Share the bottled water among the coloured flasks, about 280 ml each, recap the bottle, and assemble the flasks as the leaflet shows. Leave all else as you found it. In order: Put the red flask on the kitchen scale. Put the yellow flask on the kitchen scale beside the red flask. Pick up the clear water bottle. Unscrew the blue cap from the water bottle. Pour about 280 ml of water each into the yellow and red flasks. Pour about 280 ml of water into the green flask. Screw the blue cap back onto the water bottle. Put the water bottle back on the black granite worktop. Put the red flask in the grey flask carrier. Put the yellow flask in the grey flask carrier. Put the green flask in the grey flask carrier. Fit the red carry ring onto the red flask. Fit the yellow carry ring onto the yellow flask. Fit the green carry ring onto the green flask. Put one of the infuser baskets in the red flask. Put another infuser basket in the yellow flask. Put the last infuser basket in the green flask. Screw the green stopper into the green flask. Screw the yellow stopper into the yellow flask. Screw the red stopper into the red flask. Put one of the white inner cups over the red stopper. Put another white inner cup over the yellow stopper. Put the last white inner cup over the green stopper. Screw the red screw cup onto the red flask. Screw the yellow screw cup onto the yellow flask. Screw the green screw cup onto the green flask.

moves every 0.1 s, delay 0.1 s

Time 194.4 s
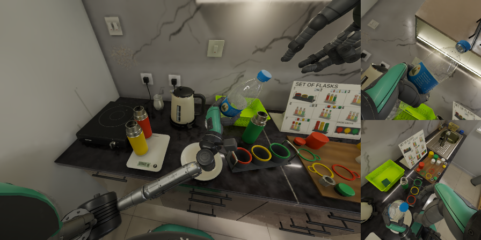C542 R560520317466589529594534506038t515520624i524573625m506573625r490540566l479539559e610495245 L549569344587502550543548424037t519479623i521422625m503431628r487428621l472423609e443604270 E510540

L502511525492515497500
L502511526492515497500t498458484
L502513526491515496500e499494512
L502515526491516496500e505496508
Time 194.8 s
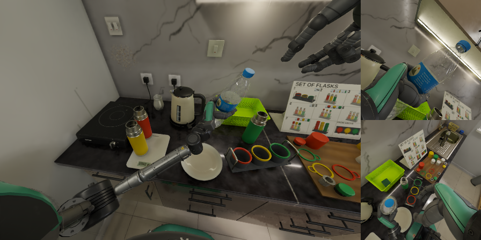C542 R560520317466589529594534506038t515520624i524573625m506573625r490540566l479539559e610495245 L550574354596502529527537411037t519479623i521422625m503431628r487428621l472423609e441601277 E510540

L503518526492516497500e509496508
L503521526492515497500
L503529526492515497500e514491514
L503535525492514497500e517488517
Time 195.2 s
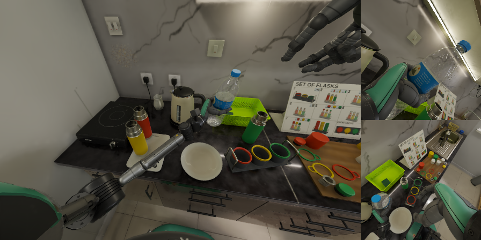C542 R560520317466589529594534506038t515520624i524573625m506573625r490540566l479539559e610495245 L551582364600498506507524403037t519479623i521422625m503430628r487428621l472423609e446598281 E510540

L501540520494510497500e521490511
L501543513496506499500e524494505
L501536505498503500500e520497501
L501525500
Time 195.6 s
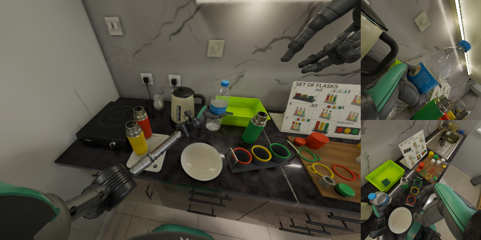C542 R560520317466589529594534506038t515520624i524573625m506573625r490540566l479539559e610495245 L552600371600494493494516402037t519479623i521422625m503430628r487428621l472423609e456595284 E510540

L500512499
hold
hold
hold
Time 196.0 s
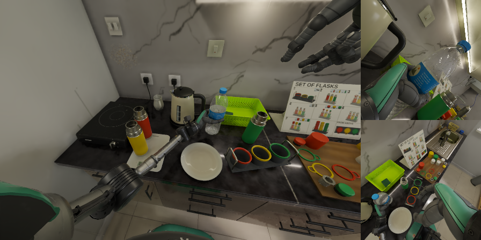C542 R560520317466589529594534506038t515520624i524573625m506573625r490540566l479539559e610495245 L552604371600495492493516402037t519479623i521422625m503430628r487428621l472423609e457595284 E510540

hold
hold
Li500516498l500503500
hold
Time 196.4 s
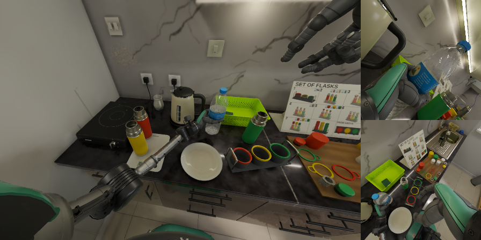C542 R560520317466589529594534506038t515520624i524573625m506573625r490540566l479539559e610495245 L552604371600495493493516401037t519479623i521422625m503430628r487428621l472423609e457595284 E510540

hold
hold
hold
hold
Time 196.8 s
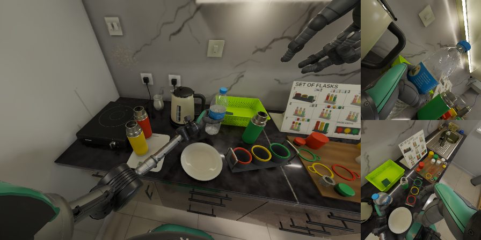C542 R560520317466589529594534506038t515520624i524573625m506573625r490540566l479539559e610495245 L552604371600495493493516401037t519479623i520422625m503430628r487428621l472423609e457595284 E510540

hold
L501505501499500499500
L503510501498500498500
L503510501
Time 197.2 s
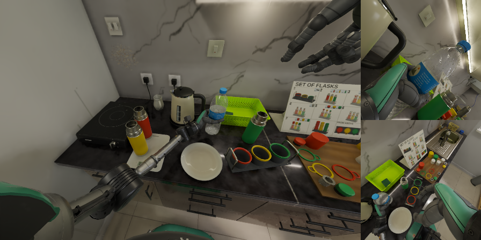C542 R560520317466589529594534506038t515520624i524573625m506573625r490540566l479539559e611495245 L552606371600494492493515401037t519479623i520422625m503430628r487428621l472423609e459595284 E510540

L502509500
hold
hold
L499500500
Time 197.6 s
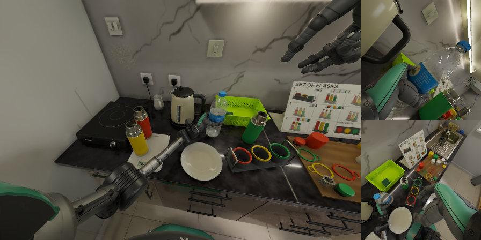C542 R560520317466589529594534506038t515520624i524573625m506573625r490540566l479539559e610495245 L553609371599493493494514401037t519479623i520422625m503430628r487428621l472423609e461594284 E510540

hold
hold
hold
L500500501
